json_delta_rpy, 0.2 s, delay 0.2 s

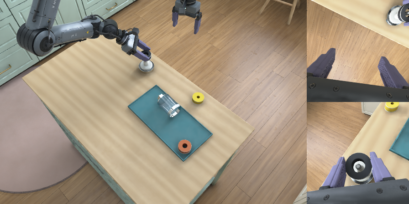R 241 -165 108, 68 24 -69, 33 -94 0, 52. L 387 -51 233, 3 -7 -100, -99 11 -3, 94. Base. Camera 658 -922 1036, -25 48 -84, 91 42 -3

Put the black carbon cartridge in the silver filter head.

{"right": {"position": {"x": 0.7, "y": 0.4, "z": -17.8}, "grip": 0.40}}
